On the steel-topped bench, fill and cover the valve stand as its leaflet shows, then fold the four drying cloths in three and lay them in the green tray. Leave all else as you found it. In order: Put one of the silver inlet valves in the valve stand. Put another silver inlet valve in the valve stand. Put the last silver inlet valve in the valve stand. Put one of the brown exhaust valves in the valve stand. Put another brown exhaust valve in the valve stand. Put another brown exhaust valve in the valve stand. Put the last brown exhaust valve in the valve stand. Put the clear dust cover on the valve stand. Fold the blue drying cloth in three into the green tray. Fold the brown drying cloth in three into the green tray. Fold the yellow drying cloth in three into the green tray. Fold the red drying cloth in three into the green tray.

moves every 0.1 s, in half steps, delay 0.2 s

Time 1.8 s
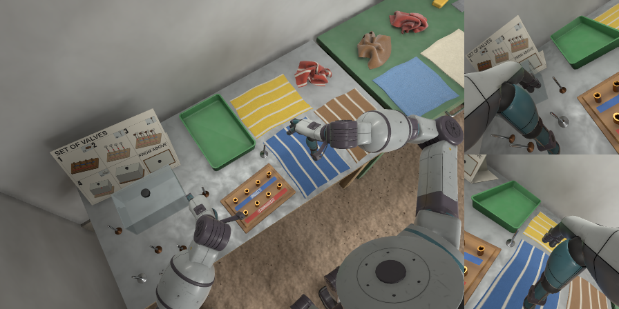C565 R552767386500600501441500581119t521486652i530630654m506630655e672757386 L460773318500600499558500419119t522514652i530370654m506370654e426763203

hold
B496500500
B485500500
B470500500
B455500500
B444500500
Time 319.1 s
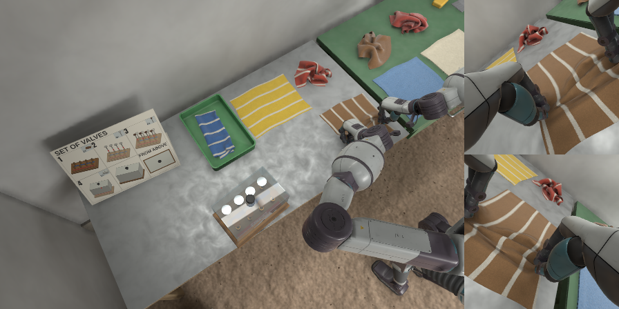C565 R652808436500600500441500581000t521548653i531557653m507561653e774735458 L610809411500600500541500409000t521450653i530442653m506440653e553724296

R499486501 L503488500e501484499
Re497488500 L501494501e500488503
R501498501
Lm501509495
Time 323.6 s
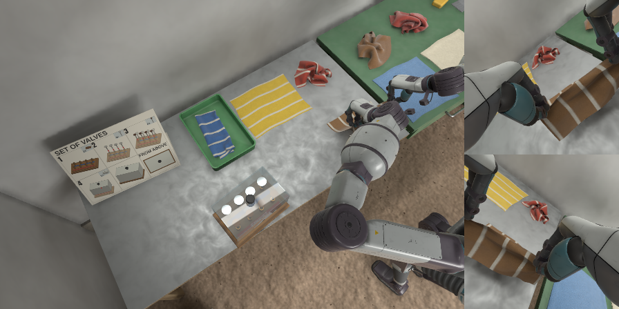C565 R650773439500600500440500580000t520549653i531557653m507561653e776718455 L608775414500600500543500410000t520449653i531441654m506439654e557707293

R493442518500496500500 L497444511500496500500
R492442523500496500500 L497444514501496501500
R490446527501494501500 L500444514500494503500
R490450535501490504500 L501448518501490504500e510486527
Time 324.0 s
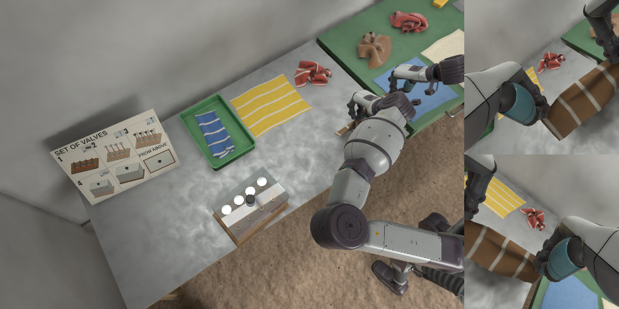C565 R648761443499600501438499578000t519549653i531557653m507561653e777714454 L608764416499600501546501411000t520449653i531441654m506439654e557706294

R490452544501486504500 L504454524504486504500e509498537
R490460550501484504500 L506462528504484504500e509494537
R489466551503484506500 L506466528504482504500
R490472550503484506500e514502497 L506470528504482507500
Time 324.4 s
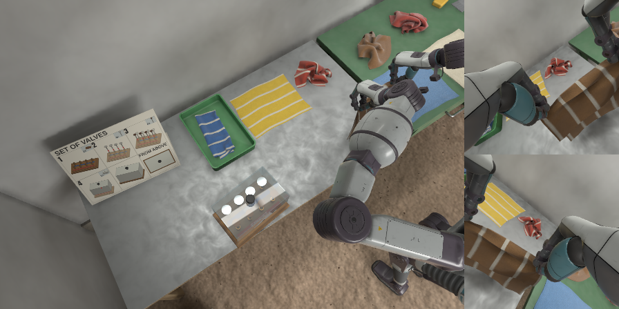C565 R646752451497600502431497573000t519549652i531557653m507561653e779713453 L608754421497600503553504415000t520449653i531441654m506439654e559704300

R490476550503484506500 L509474528504482507500
R489476548503484506500 L507476530504484507500
R487480550503484506500 L509478531504484504500t505472488e517490545
R487480550503484506500 L507480533504484504500e511508548
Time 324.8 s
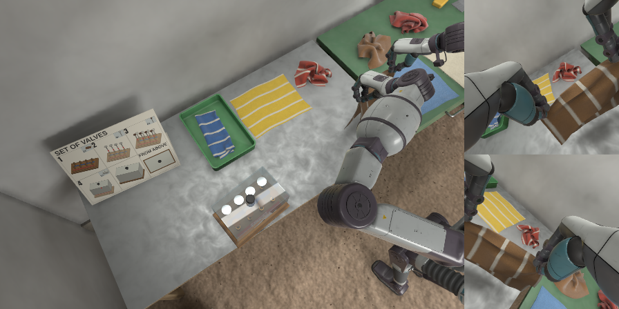C565 R644746461493600503424493564000t519549652i531557653m507561653e781714453 L609748426492600505563509423000t520449653i531441654m506439654e563699308

R487482550503484506500 L509482531504484504500e514508551
R487484550503484506500 L507484533504484507500e521494549
R487484552503484506500 L509482534504484507500e526482545
R487488552503484506500 L509488534503484506500e528480545
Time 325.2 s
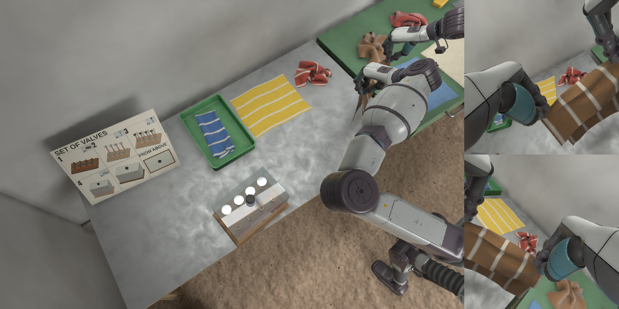C565 R641742471490599504417490555000t519549652i531557653m507561653e781716454 L611744433489599507571513431000t519449653i531441654m506439654e566699318

R485490552504486504500 L509490537504484504500
R485492552504486504500 L507492538504484504500
R483494554503486506500 L506494540506484506500
R485498555503484506500e483512506 L506496540504484507500
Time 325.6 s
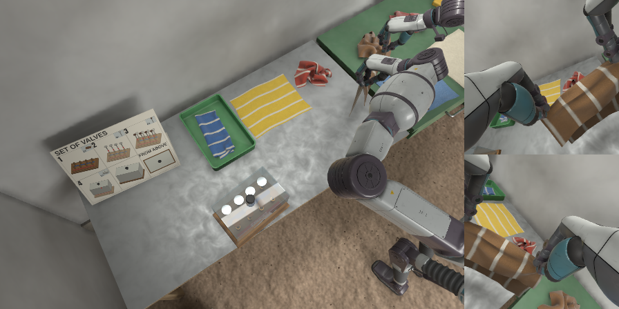C565 R637740481487599504412486545000t519549652i531557653m507561653e778718455 L612742440485598508578517439000t519449653i531441654m506438654e572696327

R483498554501484504500e477510506 L507498541504484507500
R483498554501484504500e475508506 L507498541503484506500
R482498552503486506500 L507498544504484504500
R482498555503486506500 L507498544504484504500
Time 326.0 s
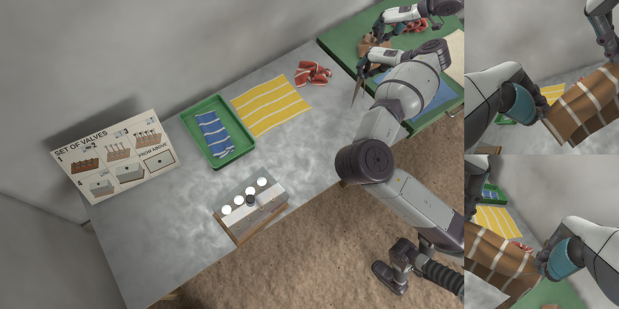C565 R634739492484599504408483535000t519550652i531557653m507561653e773721456 L613741448480598509583522449000t519449653i531441654m506438654e578694337

R483502554504484504500 L509500542506484506500e543482542
R480500554504484504500 L507500544506484506500e547476541
R483500551503486506500 L507498544506486506500
R483498545501488504500 L506498540504486504500
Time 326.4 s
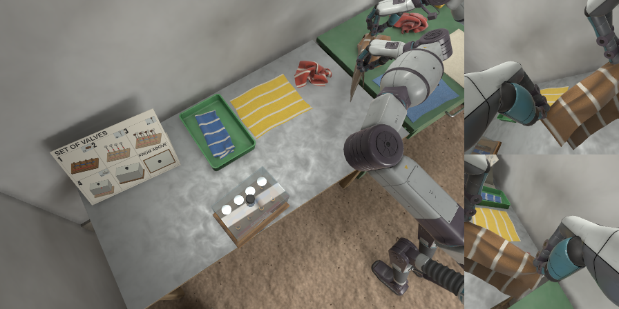C565 R630739503480598504405480524000t519550652i531557653m507562653e766724457 L614741457476597509588526460000t519449653i531441654m506438654e586691346

R486502542503488503500 L506498534504488504500
R486502534503490503500 L504498530501490504500
R489500528503492503500 L504500524501492504500
R492498520501494501500 L504500518503494503500
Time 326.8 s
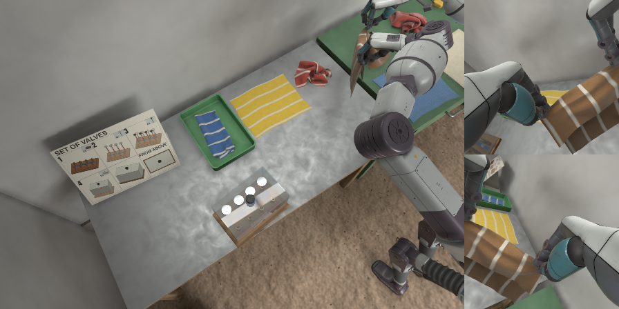C565 R627739512477597503404477516000t519550652i531557653m507561653e759727458 L615741465473596509590529468000t519449653i531441654m506438654e593691353

R494498514501496501500 L504500513503496503500
Rt506527489 L500500506
R499500501
hold
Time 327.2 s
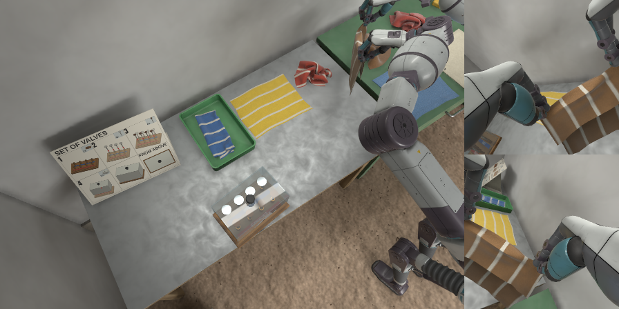C565 R625739515476597503404476513000t518551652i532557653m507559652e755727458 L616740468471595509591531471000t519449653i531441654m506438654e596692357

hold
Rt505519492i497492495m500497498
Ri497493495
Rt505520492i498491494
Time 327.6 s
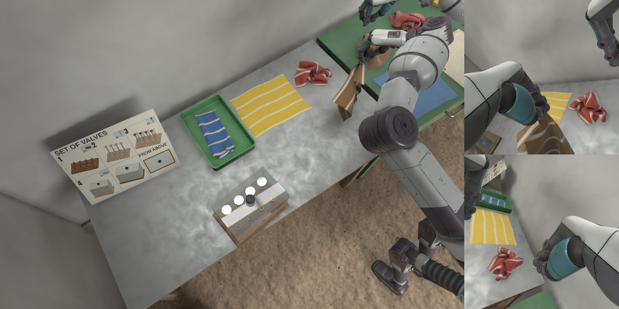C565 R625739515476597503404476513000t519551652i531558654m507561653e755727458 L616741468471595509591531471000t519449653i531441654m506438654e596692356

Rt506522491i500487494m500495498
Rt504514494i500491496m500497499
Rt503507497i499497498m499500500
Rt501499500i499502501m499502501
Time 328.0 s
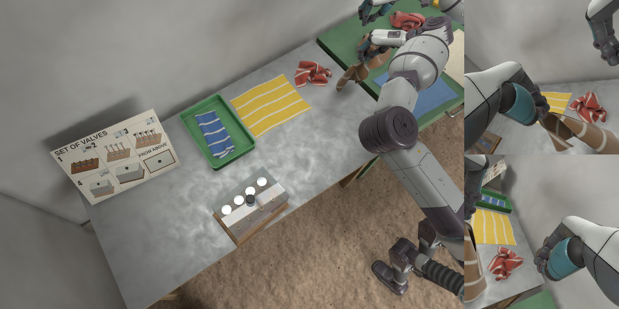C565 R625739515476597503404476513000t519553651i532560653m506562653e755727458 L616741468471595509591531471000t519449653i531441654m506438654e596692356

Rt501497500i500503501m499503501
hold
hold
hold
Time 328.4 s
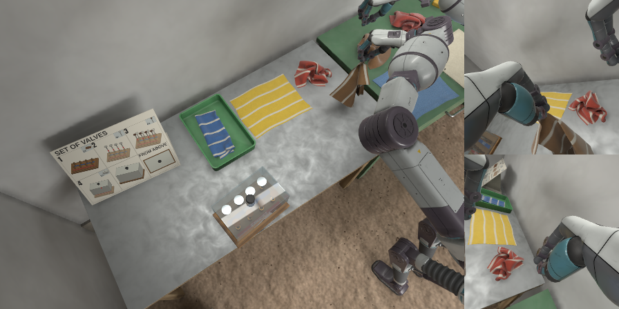C565 R625739515476597503404476513000t519550651i531564654m505564654e755727458 L616741468471595509591531471000t519449653i531441654m506438654e596692356

Rt502508498i500494498m501497499
Rt503519493i499487495m501493497
Rt504525489i499483492m501491495
Rt503517493i499488495m501494497
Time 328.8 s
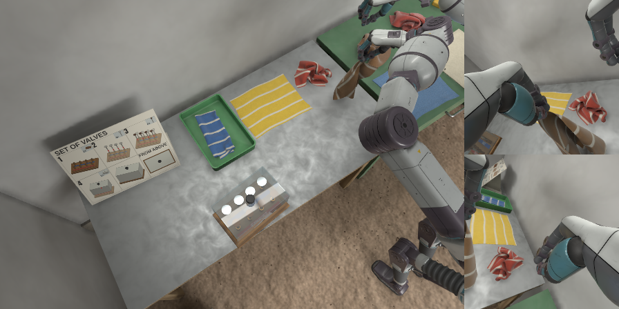C565 R625739515476597503404476513000t519552651i532562654m505563654e755727458 L616741468471595509591531471000t519449653i531441654m506438654e596692356

Rt502508497i497495498m501497499
Rt500497501i496505502m501500500
Rt500491503i497507502m500501501
Ri499505502m499501501
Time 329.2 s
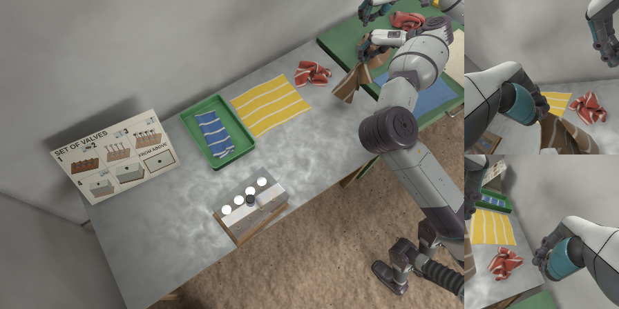C565 R625739515476597503404476513000t519557649i533560653m506564654e755727458 L616741468471595509591531471000t519449653i531441654m506438654e596692356

Rt500491502i501504502
hold
hold
Rt502508497i499494497m500497498
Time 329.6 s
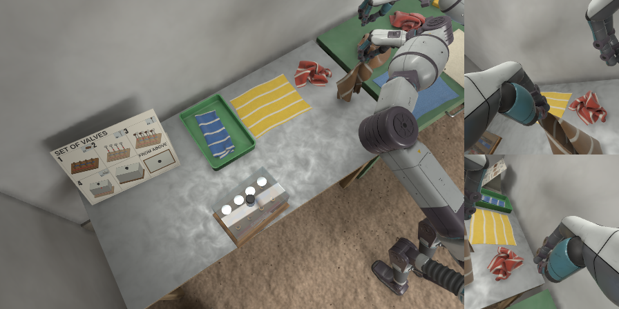C565 R625739515476597503404476513000t519550651i533565656m505565655e755727458 L616741468471595509591531471000t519449653i531441654m506438654e596692356

Rt503520493i498487494m501494496
Rt505525490i498483492m501492495
Rt503516494i498489495m501495497
Rt502506498i497496498m501497499
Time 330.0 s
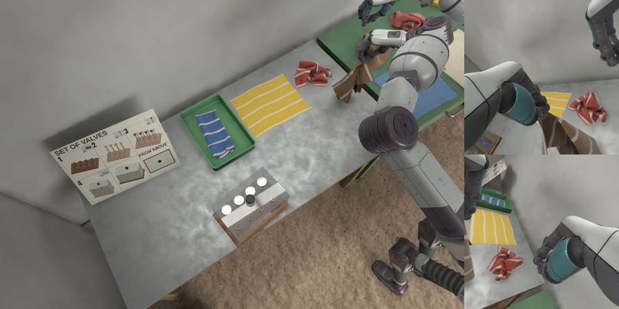C565 R625739515476597503404476513000t519556649i534560653m505563653e755727458 L616741468471595509591531471000t519449653i531441654m506438654e596692356

Rt500495502i496505502m501500500
Rt500489503i498507503m500501501
Rt500489503m500501501
Rt500490503i501504502
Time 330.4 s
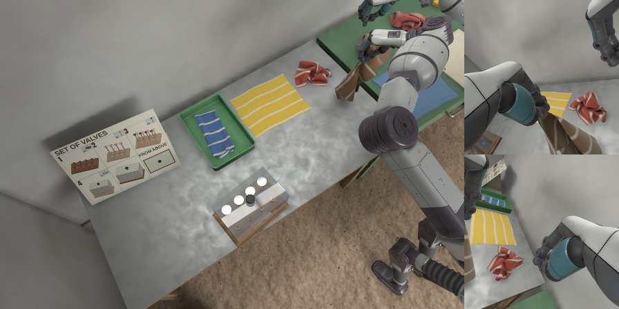C565 R625739515476597503404476513000t518559648i532561654m505564654e755727458 L616741468471595509591531471000t519449653i531441654m506438654e596692356

Ri501505502m500501501
Rt500491503i502505502m499502501
Rm500501500
Rt501507497i499494497m500497498
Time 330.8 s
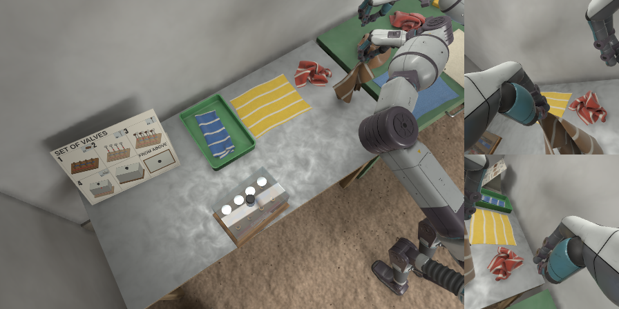C565 R625739515476597503404476513000t518550651i533565656m505565655e755727458 L616741468471595509591531471000t519449653i531441654m506438654e596692356

Rt503519493i498486493m501493496
Rt504525490i497483491m501491495
Rt503519493i498488495m501493497
Rt502509497i497496499m501496499
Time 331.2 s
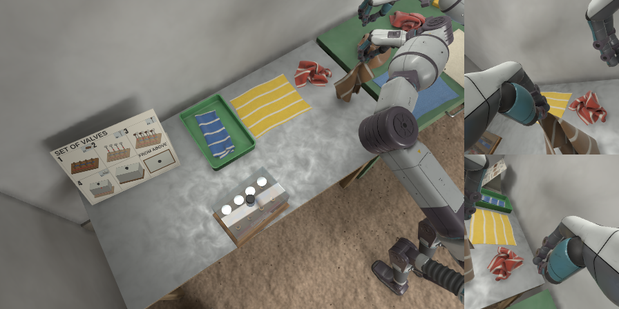C565 R625739515476597503404476513000t519557648i534558652m504563653e755727458 L616741468471595509591531471000t519449653i531441654m506438654e596692356

Rt501498501i497504502m501498500
Rt500491503i497507503m501500500
Rt500489503i499506502m501501500
Rt500490503i501505502m500501500
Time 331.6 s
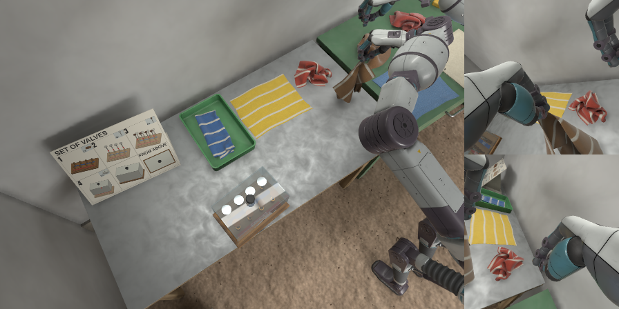C565 R625739515476597503404476513000t518559648i533560653m504564655e755727458 L616741468471595509591531471000t519449653i531441654m506438654e596692356

hold
Rt500490502i502505502
Rt499491502m500501501
Rt500500499i499498500m500499500
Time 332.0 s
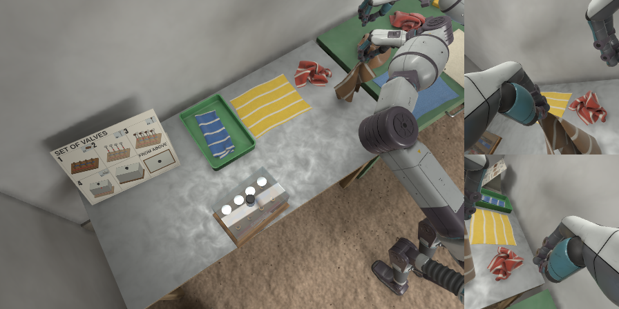C565 R625739515476597503404476513000t518552650i533564655m504565655e755727458 L616741468471595509591531471000t519449653i531441654m506438654e596692356

Rt502514496i498490496m501495498
Rt504525491i497484492m501491495
Rt504523491i498485492
Rt503513495i498492496m501495497
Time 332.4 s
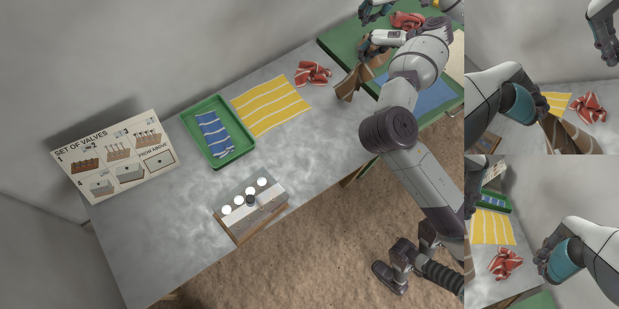C565 R625739515476597503404476513000t519555649i534559653m505563654e755727458 L616741468471595509591531471000t519449653i531441654m506438654e596692356

Rt501502500i497502501m501497499
Rt500494502i498506503m501500500
Rt499489504i498508504m501501501
hold
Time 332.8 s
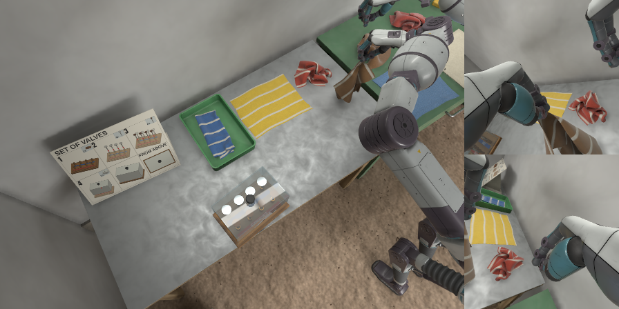C565 R625739515476597503404476513000t519560648i533559653m504564655e755727458 L616741468471595509591531471000t519449653i531441654m506438654e596692356

Rt499489503i501505502m500501500
hold
Rt499490502i502505502
Rt499490502
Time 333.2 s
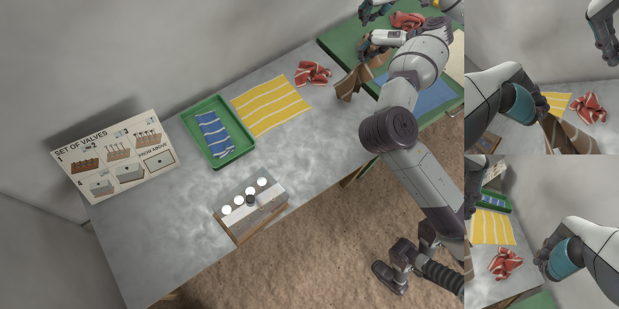C565 R625739515476597503404476513000t518558648i533560654m505564655e755727458 L616741468471595509591531471000t519449653i531441654m506438654e596692356

Ri500501500
Rt501506498i498495498m500498499
Rt503517495i498492496m501494497
R501504499497500500500t503510498i499498498m501500499e504496499
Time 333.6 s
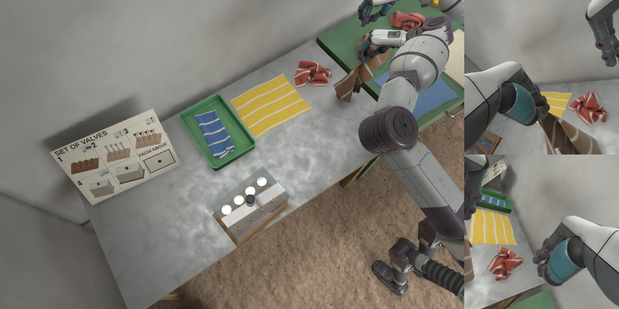C565 R625739515476597503404476513000t517549650i533561654m504565655e755727458 L616741468471595509591531471000t519449653i531441654m506438654e596692356

R504510499492502500500t502486503i501518503m499518503
R506518497486502500500t500463503i503540504m498536503
R507526496480504500500t500463503i503543502m500533501
R508530494476506501500t501468501i500528500m502520499
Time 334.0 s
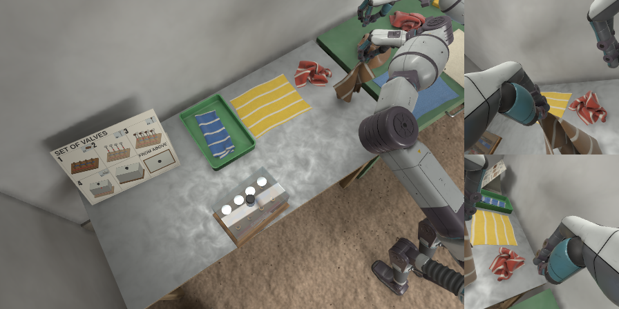C565 R626740515476597499404477515015t519541652i533573657m504580657e756728458 L616740467471595509591531471000t519449653i531441654m506438654e596692356

R511530494476506501500i497515498m502513498
R513532493476506501500t502493500i496506498
R510530493476506501500
R510532493475506500500t501500500
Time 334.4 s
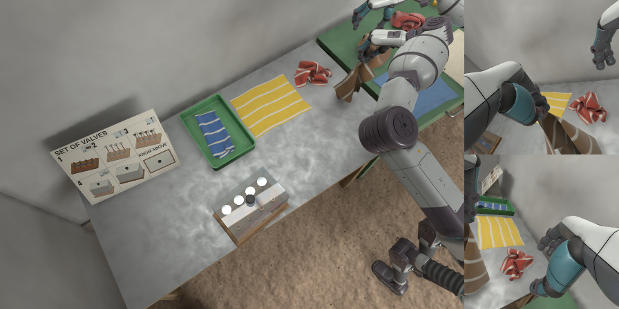C565 R628746513475596484405479522074t519510653i532604656m505604655e757732459 L616741468471595509591531471000t519449653i531441654m506438654e596692356

R510534493475504500500
R511532494476504501500m500499500e507518501
R511532494476506501500t501501501i499500500
R511532491476506501500
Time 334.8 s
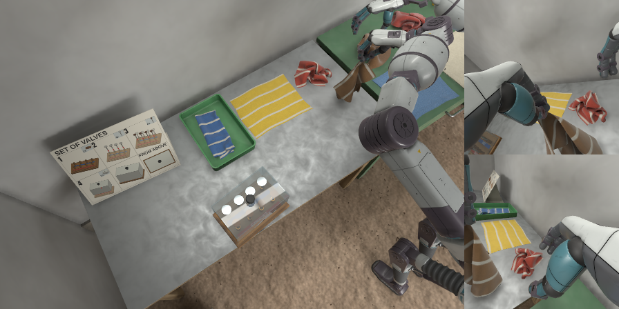C565 R630753510474591468406483528076t520510653i531606655m505606655e758737459 L616741468471595509591531471000t519449653i531441654m506438654e596692356

R508534486475506503500
R507536482475506503500
R506538477475504500500
R506538472475504500500
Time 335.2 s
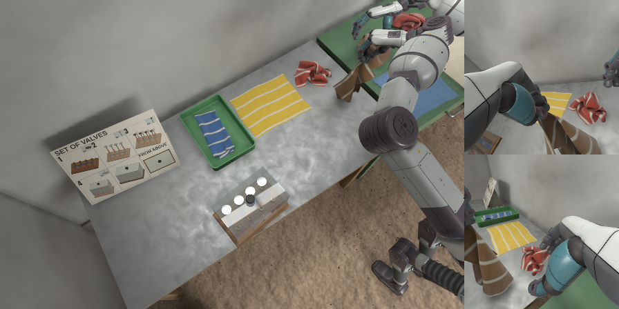C565 R632759507471584455407487535075t521511654i530606655m505605655e760742459 L616740468471595509591531471000t519449653i531441654m506438654e596692356

R506540469476506501500e524524499
R506542469476506501500
R504538467476506501500
R504538470476504501500
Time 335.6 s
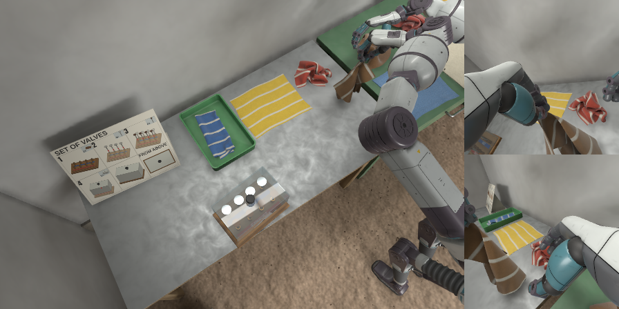C565 R633766501469575442409493540074t521511654i530606655m505605655e764747459 L616740468471595509591531471000t519449653i531441654m506438654e596692356

R504532476479504501500
R503526480484502501500
R501518484489502500500
R501512490
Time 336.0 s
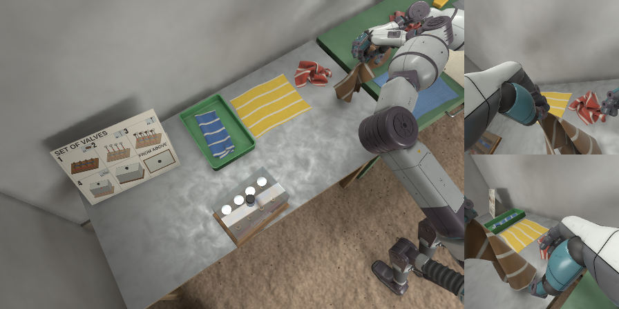C565 R633773496467566433410498543074t521511654i530606655m505605655e768753458 L616741468471595509591531471000t519449653i531441654m506438654e596692356

R501504496497502500500
hold
hold
hold
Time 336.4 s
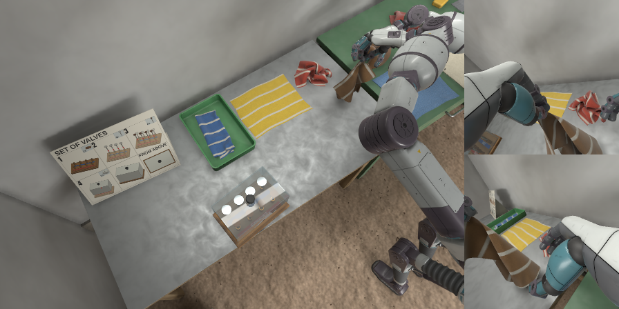C565 R633774494466564431410500544074t521511654i530606655m505605655e769754458 L616741468471595509591531471000t519449653i531441654m506438654e596692356

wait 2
R501498496497504500500t500501500i500498500m501496500
R506494492494508500500t500505500i500495500m501493500
R510490487490514501500t500508500i500492500m500490500
R513486484487518501500t500510500i500490500m500489500
R514486480486520500500t500510500i500489500m500489500
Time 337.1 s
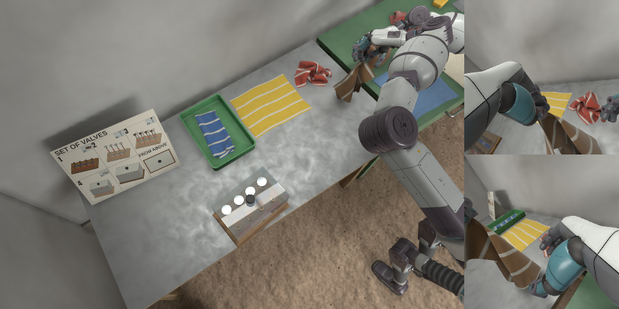C565 R634773493463563431412501547068t521513654i530603655m506601655e773754457 L615741468471595509591531471000t519449653i531441654m506438654e596692356

R513486479486520500500t500510500i500488500m500494500e551484491
R511486480486522500500t500509500i500494500m500495500
R513484482486522500500t500503500i500496500
R514484480486520500500t500499499m500499499
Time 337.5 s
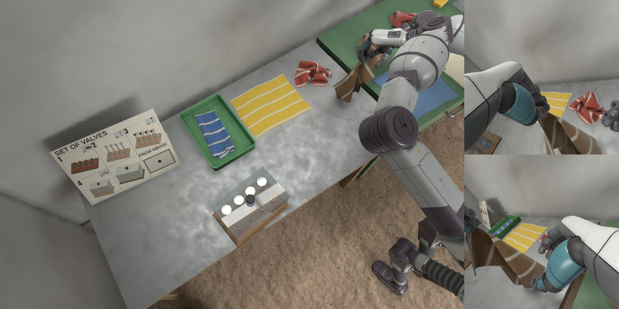C565 R636770489454556431419506559044t521525654i530589655m506589655e783752456 L616741468471595509591531471000t519449653i531441654m506438654e596692356

R514486480487520501500t500503499i500496499m500498499
R513486479487520501500t500502500i500499500m500499500
R513486479486520500500
R513484479486520500500i500501500
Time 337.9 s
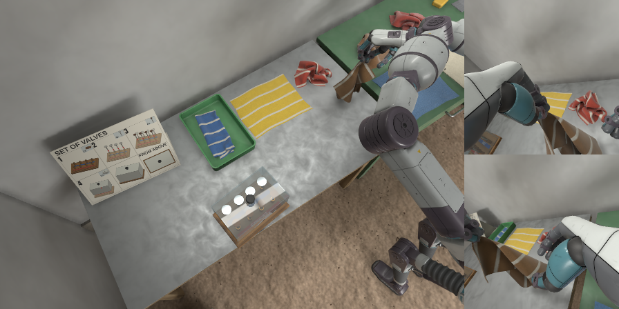C565 R638767485444549434429512569038t521528653i530586655m506587654e792749453 L616741468471595509591531471000t519449653i531441654m506438654e596692356

R511484477486520500500
R511482475487520499500
R510480473487520499500
R507478470487520501500e528464489
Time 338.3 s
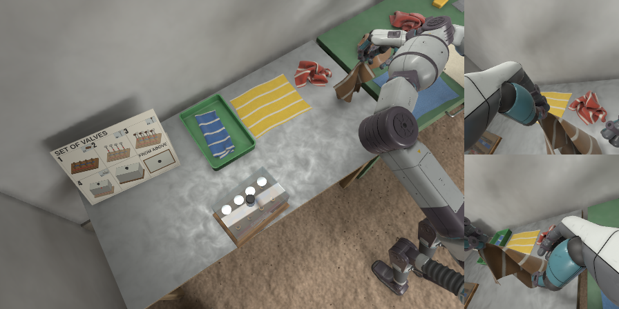C565 R640764481434543438439519577037t521529654i530586655m506586655e799745451 L616741468471595509591531471000t519449653i531441654m506438654e596692356

R504478467487520501500e530460487
R504476467486522500500e523464489
R503474466487522499500
R504476467487520499500
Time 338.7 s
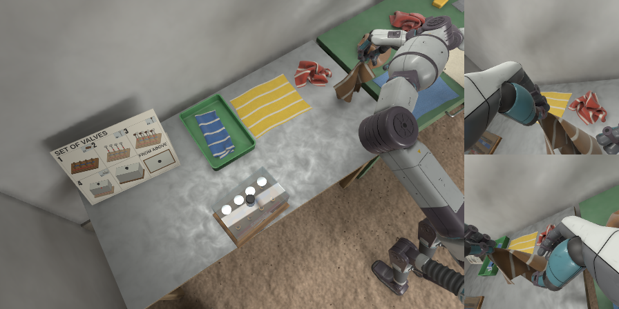C565 R641759475426537444451526583037t521529654i530587655m506586655e805738449 L616740468471595509591531471000t519449653i531441654m506438654e596692356

R503478466486520500500
R503480469487518499500
R503482475490514499500
R501486482492510500500
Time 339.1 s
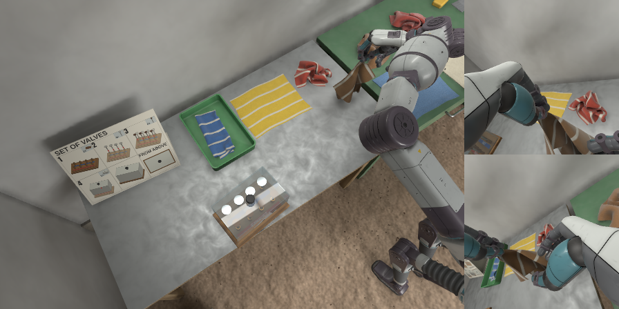C565 R642754469418532452463534586037t521529654i530587655m506586655e808734447 L616741468471595509591531471000t519449653i531441654m506438654e596691357

R501490487494508500500
hold
hold
hold
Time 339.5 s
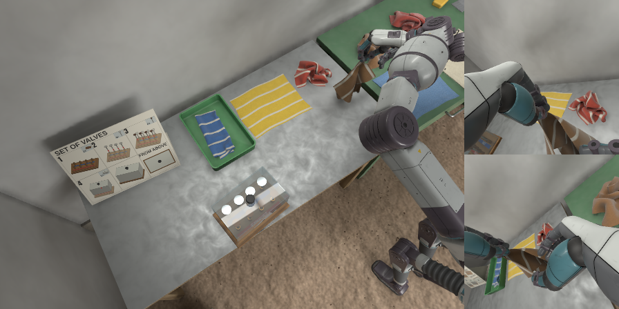C565 R642752465415530457470539587037t521529654i530587655m506586655e809733446 L616741468471595509591531471000t519449653i531441654m506438654e596691356

hold
R493502496t500502500i500499500m500499500e494494503
R483506492t500503500m500498500e484490507
R472510486
R466514483t500508498i500495499m500497499
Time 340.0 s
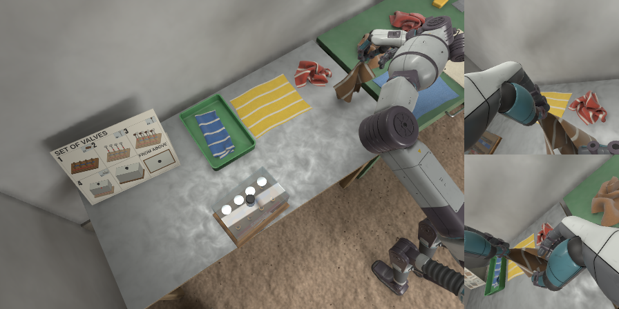C565 R641752465415530457470539587036t522530654i530586655m506586655e808732447 L616741468471595509591531471000t519449653i531441654m506438654e596692357

R462514482t500503500i500497500m500497500
R463516480t500504499m500498499
R469512483t501510498i500495499m500496499
R476510487t500500501i500499500m500498500
